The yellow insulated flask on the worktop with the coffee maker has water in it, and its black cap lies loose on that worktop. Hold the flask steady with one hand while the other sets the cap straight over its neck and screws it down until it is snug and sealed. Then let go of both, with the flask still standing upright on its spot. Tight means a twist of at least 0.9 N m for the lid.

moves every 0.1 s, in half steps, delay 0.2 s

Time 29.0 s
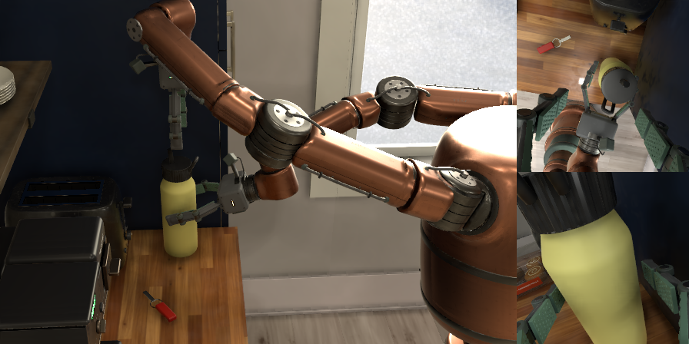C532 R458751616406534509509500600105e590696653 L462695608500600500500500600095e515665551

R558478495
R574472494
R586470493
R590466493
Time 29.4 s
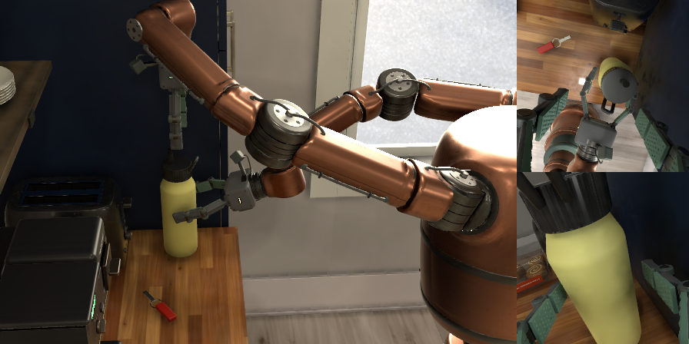C532 R464748616406534509509500600105e592690659 L462695608500600500500500600095e515665551

R586470491
R574472492500502500500
R556480493
R538486496
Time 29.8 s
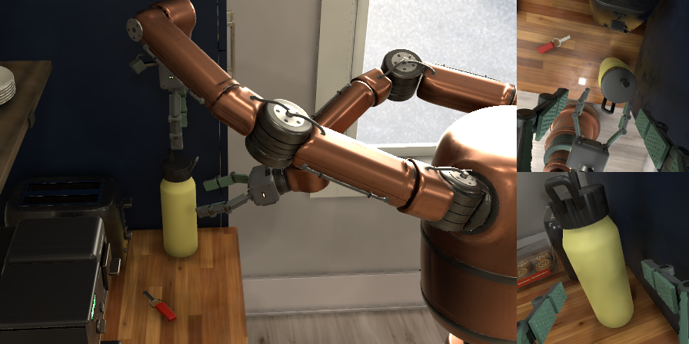C532 R477744615406534509509500600105e594683666 L462695609500600500500500600095e515665551

R524492497
R512494499
hold
hold
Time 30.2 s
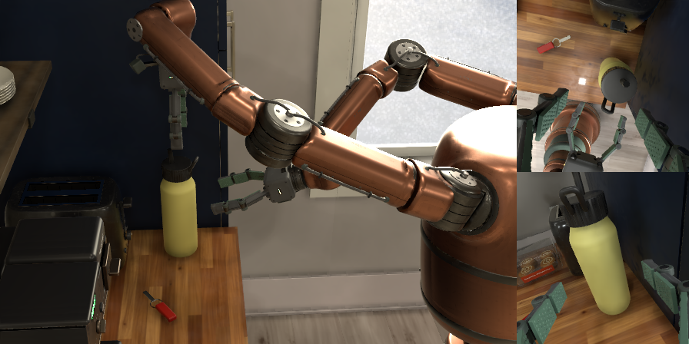C532 R485741614406534509510500600105e596678669 L462695609500600500500500600095e515665551

hold
hold
hold
R502500498
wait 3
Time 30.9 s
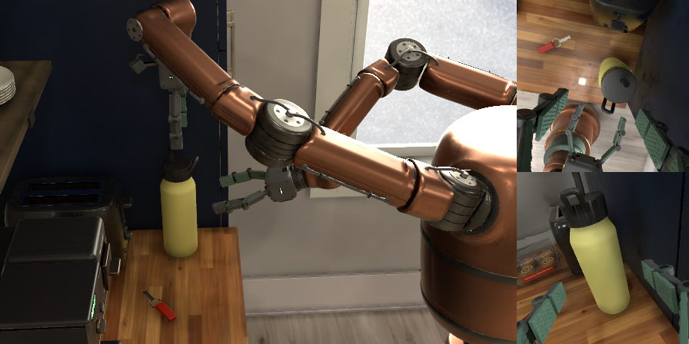C532 R486741614406534510510500599105e596678669 L462695609500600500500500600095e515665551

hold
hold
hold
hold
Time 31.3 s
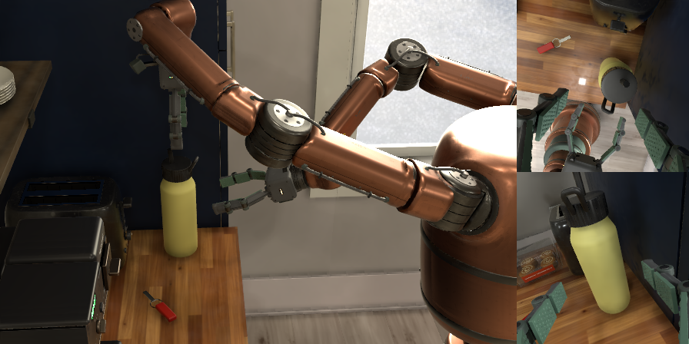C532 R486741614406534510510500599105e596678669 L462695609500600500500500600095e515665551

hold
hold
hold
hold
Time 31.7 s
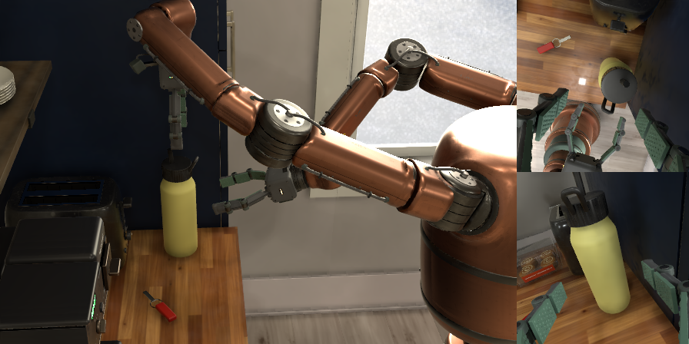C532 R486741614406534510510500599105e596678669 L462695608500600500500500600095e515665551

done
